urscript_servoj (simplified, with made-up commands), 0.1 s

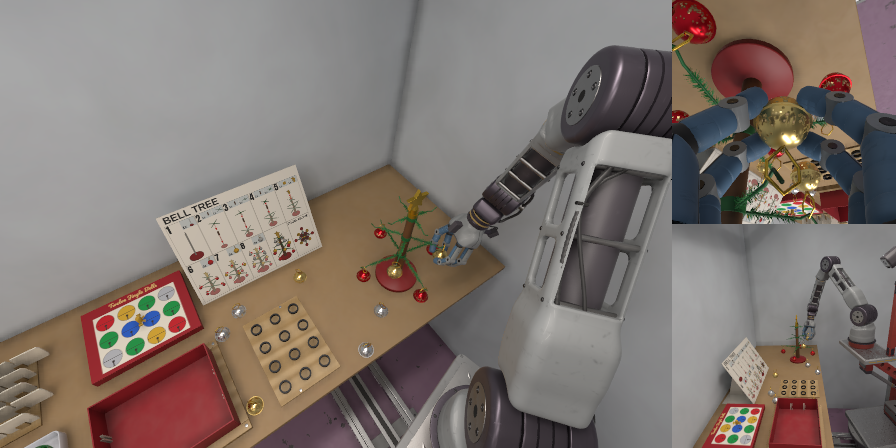R joints 63 37 120 34 37 127, 488 -351 174, 24 28 -93, -77 64 -1, 19, tips 19 -18 146, 18 17 146, -18 16 146, -18 -18 146. Torso joints 521. Base. Camera 360 223 939, 43 -46 -78, -73 -68 0
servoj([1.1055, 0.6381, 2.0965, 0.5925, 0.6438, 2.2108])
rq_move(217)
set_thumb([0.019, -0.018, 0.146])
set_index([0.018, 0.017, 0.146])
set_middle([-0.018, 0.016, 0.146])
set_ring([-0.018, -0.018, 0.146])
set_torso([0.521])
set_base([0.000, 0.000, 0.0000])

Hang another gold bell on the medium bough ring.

servoj([1.0856, 0.6625, 2.0894, 0.6181, 0.6269, 2.2010])
rq_move(247)
set_thumb([0.018, -0.011, 0.144])
set_index([0.019, 0.006, 0.142])
set_middle([-0.017, 0.007, 0.143])
set_ring([-0.017, -0.007, 0.142])
set_base([0.000, 0.000, -0.0001])
